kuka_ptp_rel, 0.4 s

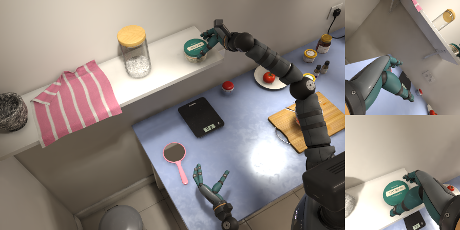R joints -37 125 63 55 71 -72 92, 553 -519 533, 72 7 -69, 11 -99 1, 96, tips 18 -12 123, 20 105 124, 3 106 126, -13 106 122, -28 104 103. L joints 29 16 -63 101 -25 -17 147, 425 -177 203, 3 -100 0, -100 -3 1, 96, tips 15 12 123, 21 -103 125, 4 -106 126, -13 -107 122, -28 -105 102. Torso joints 713. Camera 336 375 1351, 23 -54 -81, -95 -29 -7

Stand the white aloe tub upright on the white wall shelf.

R: PTP_REL {A1 11.93, A2 -5.02, A3 -0.36, A4 14.89, A5 -2.04, A6 -12.15, A7 3.64}
R: SET_thumb({thumb_x -0.7, thumb_y 0.7, thumb_z 1.0})
R: SET_middle({middle_x 0.9, middle_y 0.1, middle_z 0.1})
R: SET_ring({ring_x 1.0, ring_y 0.3, ring_z 0.2})
L: PTP_REL {A1 0.08, A2 -0.03, A3 0.02, A4 -0.19, A5 0.07, A6 0.11, A7 0.05}
